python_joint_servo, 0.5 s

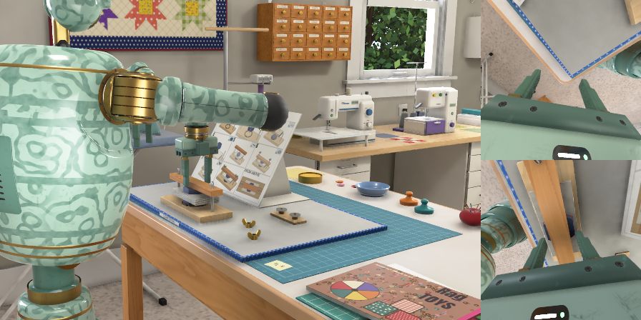R joints 87 37 -89 118 116 -108 49, 398 -127 105, 0 0 -100, 92 -40 0, 56. L joints 89 36 -77 89 -138 121 117, 527 197 165, 1 0 -100, -96 -28 -1, 76. Torso joints 355. Base. Camera -866 -1137 484, 81 55 -20, 57 -82 1
right.servo_j([1.516, 0.647, -1.561, 2.051, 2.018, -1.882, 0.847])
right.gripper.move(0.056)
left.servo_j([1.548, 0.635, -1.352, 1.561, -2.411, 2.108, 2.041])
left.gripper.move(0.076)
torso.move(0.355)
base.move(0.000, 0.000, 0.000)

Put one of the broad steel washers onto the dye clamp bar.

right.servo_j([1.582, 0.732, -1.515, 2.048, 2.135, -1.940, 0.746])
left.servo_j([1.548, 0.633, -1.353, 1.560, -2.412, 2.108, 2.042])
